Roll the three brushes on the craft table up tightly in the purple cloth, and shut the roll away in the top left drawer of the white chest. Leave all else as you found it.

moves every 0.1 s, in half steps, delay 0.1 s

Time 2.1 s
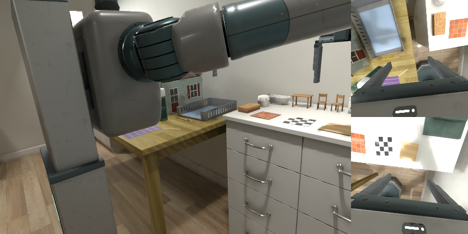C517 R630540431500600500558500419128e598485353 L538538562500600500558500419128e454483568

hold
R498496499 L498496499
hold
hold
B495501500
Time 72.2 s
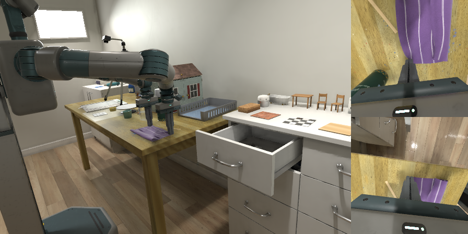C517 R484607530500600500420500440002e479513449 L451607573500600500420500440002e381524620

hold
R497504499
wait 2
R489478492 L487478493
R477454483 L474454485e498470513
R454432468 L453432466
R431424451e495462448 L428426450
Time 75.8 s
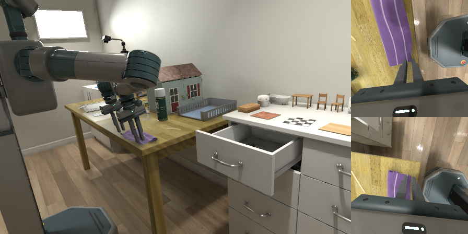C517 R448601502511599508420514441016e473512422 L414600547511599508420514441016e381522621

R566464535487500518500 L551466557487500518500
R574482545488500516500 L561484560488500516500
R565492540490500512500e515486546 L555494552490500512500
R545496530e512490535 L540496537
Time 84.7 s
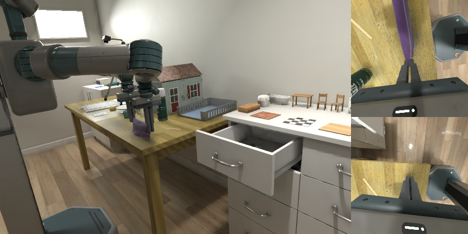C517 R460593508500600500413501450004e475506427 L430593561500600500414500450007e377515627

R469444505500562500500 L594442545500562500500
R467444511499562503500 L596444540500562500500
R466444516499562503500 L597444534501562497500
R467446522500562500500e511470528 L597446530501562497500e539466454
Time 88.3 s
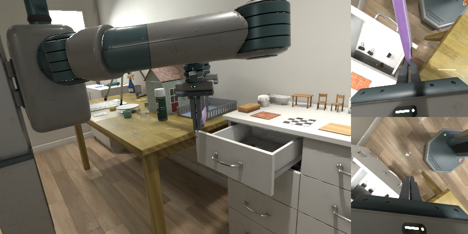C517 R516574443500600501403500524004e542497363 L531574503500600500403500524007e455502544

B506447499
B505452500
B505458500
B504464500
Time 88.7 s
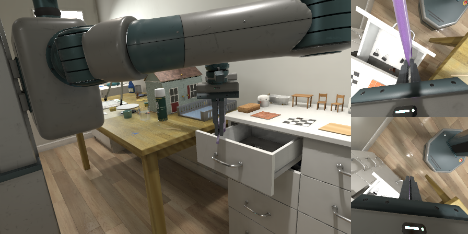C517 R532574426500600501403500524004e558497346 L547574485500600500403500524007e471502527

B503471500
B502479500
B502487500
R495496503
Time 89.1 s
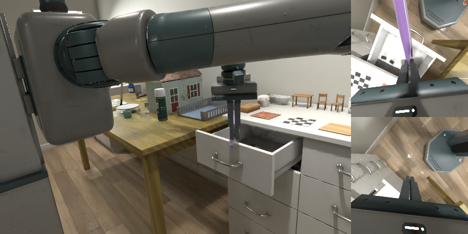C517 R541574416500600501403500524004e567497336 L556574476500600500403500524007e480502517

hold
hold
hold
hold
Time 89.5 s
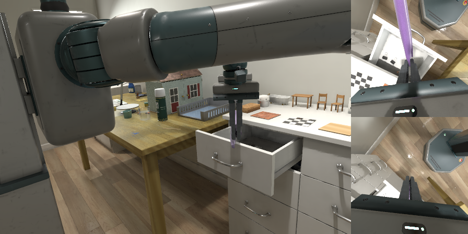C517 R541574416500600500403500524004e568497335 L556574476501600500403501524007e481502516

hold
hold
hold
hold
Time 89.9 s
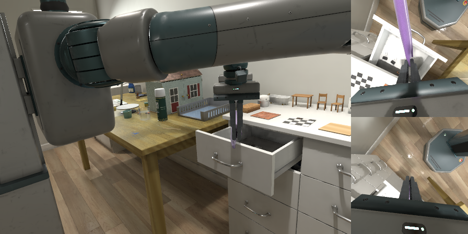C517 R542574415500600501403500524004e568497335 L557574475500600500403500524007e481502516

hold
hold
R527502517500484500500 L492502523500484500500
R557506537500466500500 L486506549500466500500
R588510561500450500500 L478512573500448500500
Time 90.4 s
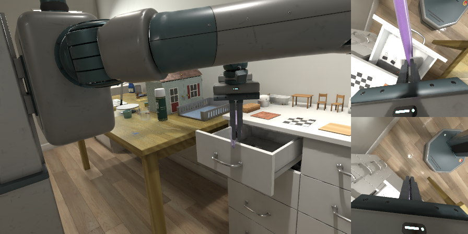C517 R542574416500600501403500523004e568497335 L556574476500600500403500523007e481502517

R603512576500440500500 L476514581500440500500
R610514586501436497500e513506570 L474514582500436500500
R614514593501434497500e513504586 L473512576500436500500
R613514600501434497500e511504596 L474512569500434500500
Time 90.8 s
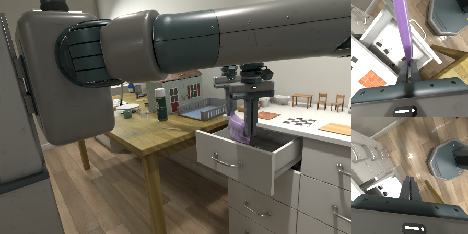C517 R558576427499600500400499492004e569499343 L553576488500600500400500491007e476504524

R612514605501434497500 L476516561500436500500
R602522604501436497500 L478524553500438500500e477514524
R591536596501442497500 L482538542500444500500e483520518
R563568570503460496500 L488568529500460500500e494534506
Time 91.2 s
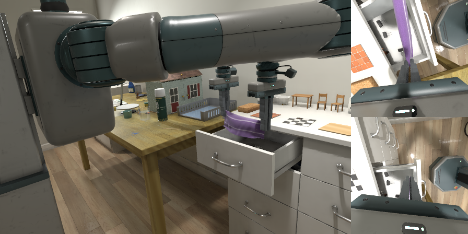C517 R577579444499600500410499456004e571500360 L550579499500600500410500456007e470506530

R536600542 L496600518
R518620520 L501620511
R507630508 L502628504
R497626499 L496624500
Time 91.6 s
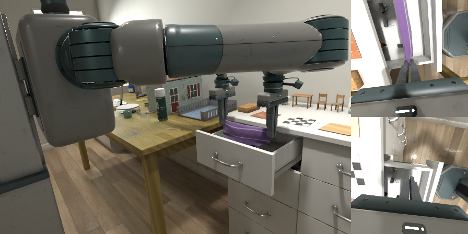C517 R585593453499600500419499441004e570508370 L549593503500600500419500441007e469513531

R487614493e491560516 L490612494
R478592485 L476590486
R467570477 L467570477
R457556471500500500500 L457556471
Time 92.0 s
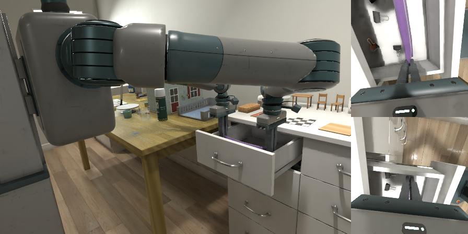C517 R585613452500600500419500441004e569518372 L548613502500600500419500441007e469525528

R453546468 L453548468
R457542471 L460542472
R464538476 L464538476
R478526485 L476526486
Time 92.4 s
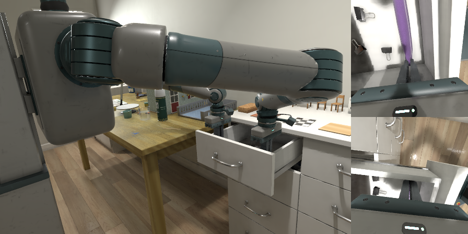C517 R578622448500600500419500441004e569523369 L541622497500600500419500441007e466530530

hold
hold
hold
hold
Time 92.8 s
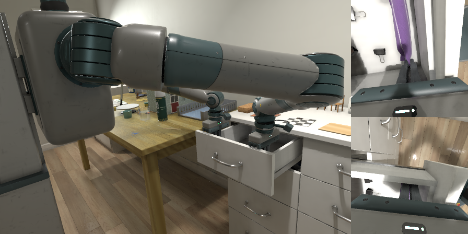C517 R575625446500600500419500441004e568525367 L539625495500600500419500441007e465532530

R497496499
hold
R497496499500500500520 L497498499500500500517
hold
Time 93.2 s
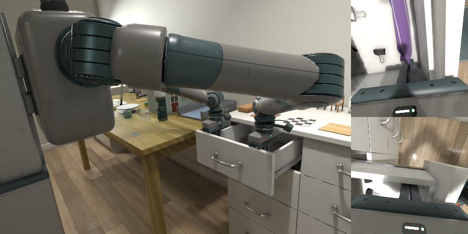C517 R575625446500600500419500441004e568525367 L539625495500600500419500441007e465532530

hold
hold
R498488501 L498488501
R498462501 L498464501e504474507
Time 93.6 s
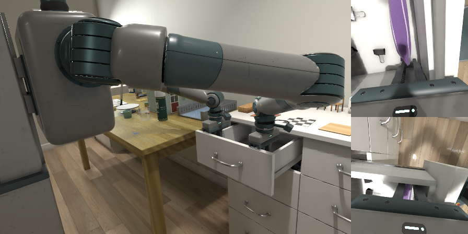C517 R575625446500600500419500441024e568525367 L539625495500600500419500441024e465532530

R497428499 L498432501
R497394499 L497400499
R496372497e510434485 L497378499
R497362499e509424488 L497366499
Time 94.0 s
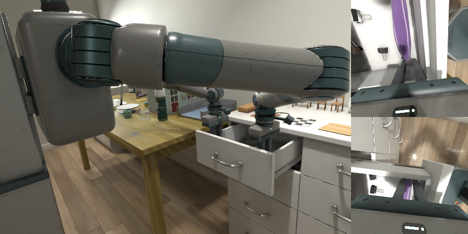C517 R575616445500600500419500441024e569520365 L539617496500600500419500441024e465526532

R493360495 L494366494500500500500
R478364485 L485372481503500496500
R460374467 L475392461507500492500
R437396447 L458426434515500481500
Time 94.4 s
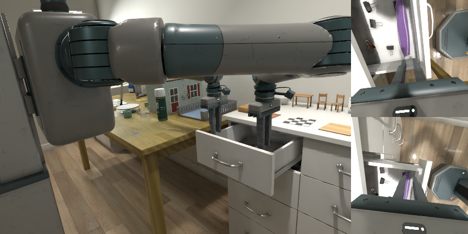C517 R574594445500600501419501441024e571507361 L538595495501600501419501441024e464514536

R424420436 L444462414521500472500e501472502
R424444436498498501500 L436488403523500467500e514482488
R438462449 L436498403521500468500e524492478
R462480468 L445502416518500474500e531506469
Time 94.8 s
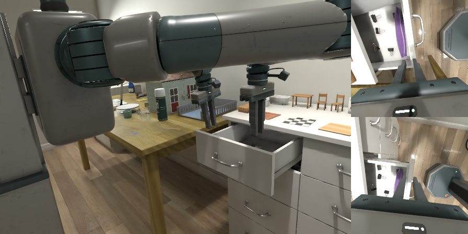C517 R563578434500600501419501441024e570499349 L529586480517598513421522442024e465508536

R482492487498500501500 L459500438513500482500e529508470
L476500465508500489500
L487500484
hold
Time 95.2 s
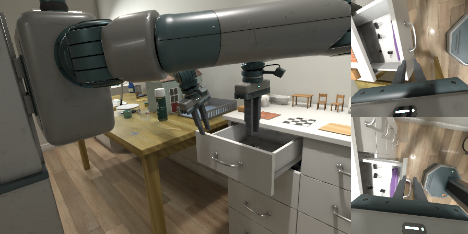C517 R560576432500600500420500441024e570499348 L524586471527594520424534444024e468508532

hold
hold
hold
hold
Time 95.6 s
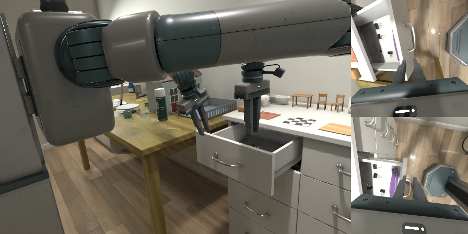C517 R560576432500600500420500441024e570499348 L523587470528594521424535444024e469509532

R507494483500500500526 L508520489505500493476
R517488464 L518544479510500485500
R529482441 L532574462517500477500
R538480427 L542588457520500471500
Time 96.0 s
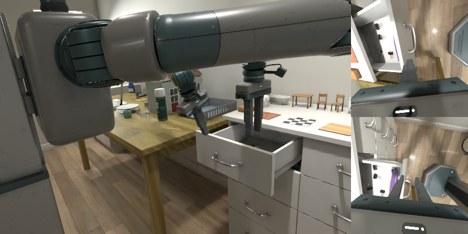C517 R561576430500600500420500441050e570499346 L524589469530593523425538445000e471511530

R534480429e484488429 L549580464519500472500
R528484442e487490446 L553560485514500476500
R515488465 L553534510510500485500
L555516529
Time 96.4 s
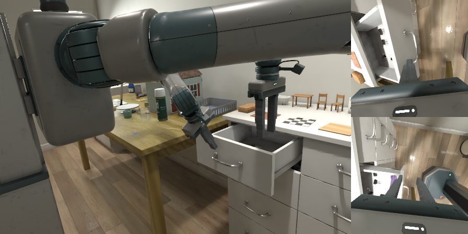C517 R567573418500600501420500441050e567497334 L532603463543584532432554450000e477522519

L566504546
L577500558e494484515
L594500569e494482515
L599498574e499482507
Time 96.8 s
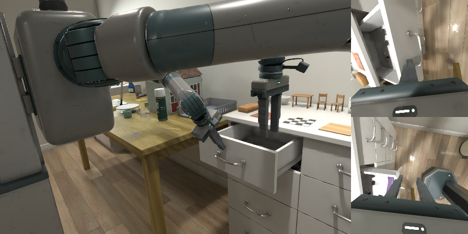C517 R568572416500600500420500440050e567497332 L542605469545582534434557451000e477522518

L600496575e498488505
L600496575e502492499
L600496575e505496493
L600496575e513498482
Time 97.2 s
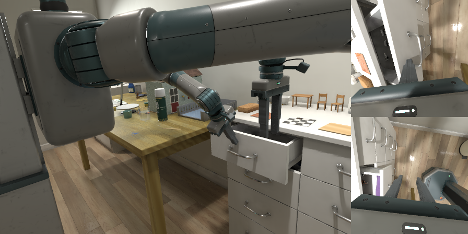C517 R568573416500600500420500441050e567497332 L559605481545583534433556451000e477520519

L588496566
L571494555501500497500
L543496533
hold
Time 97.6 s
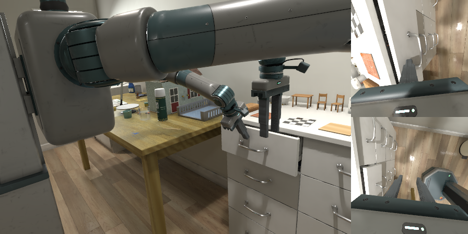C517 R568573416500600500420500441050e567497332 L576605493545583534433556451000e480519516

hold
hold
L498496501
hold
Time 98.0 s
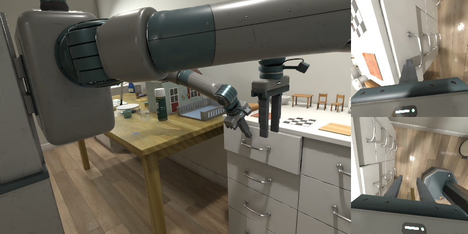C517 R568573416500600500420500441050e567497332 L577605495546582534434557451000e480520516

L501496502
L505496504
L508496507
L509496509
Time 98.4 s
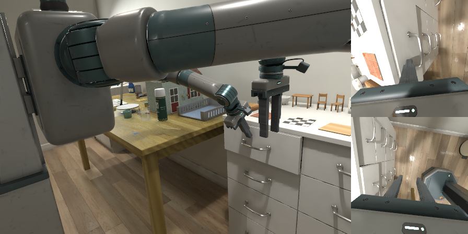C517 R568573416500600500420500441050e567497332 L578605495546582534434557451000e480520516

L509496509
L509498509
L509498509
L509498509
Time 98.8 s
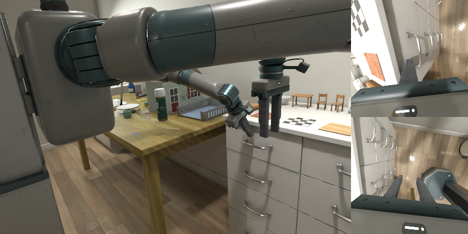C517 R568573416500600500420500441050e567497332 L580605496546582534434557451000e480520515

L509498509
L509498509
L509498509
R498498501 L513498511
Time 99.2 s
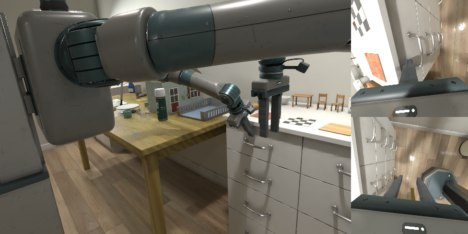C517 R568573416500600500420500441050e567497332 L581605497545582534434557451000e481520514

L498498501
hold
hold
hold
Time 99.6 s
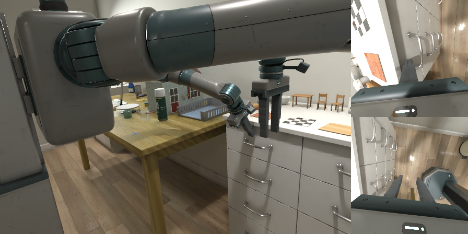C517 R568573416500600500420500441050e567497332 L581605497545582534434557451000e481520514

hold
hold
L480490493499502498540
L459482483499502498540
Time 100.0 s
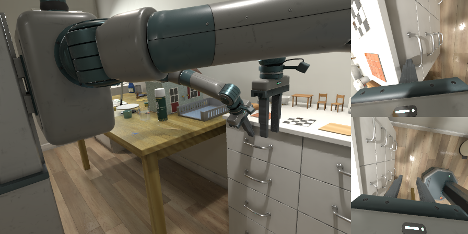C517 R568573416500600500420500441050e567497332 L581605497546582534434557451003e480520515

L434472470499500498540
L419452469503500496518
L403458455e479470537
L401460456
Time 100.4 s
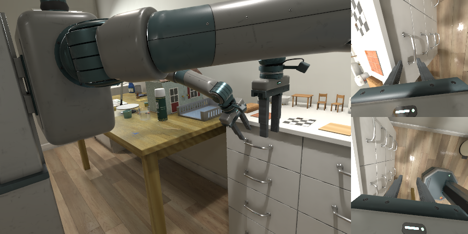C517 R568573416500600500420500441050e567497332 L571601492547582534434558451050e477518520

L413466461
L431472469
L456482481
hold
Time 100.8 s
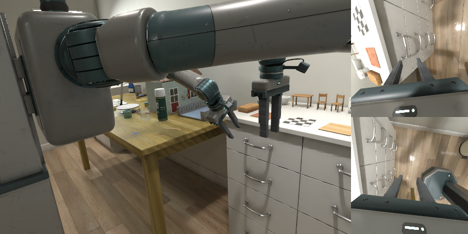C517 R568573416500600500420500441050e567497332 L558595486547581534434558452050e474514525

hold
hold
hold
hold
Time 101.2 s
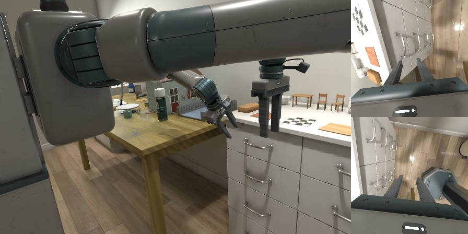C517 R568573416500600500420500441050e567497332 L556595485547582534434558452050e474513526

hold
hold
hold
hold
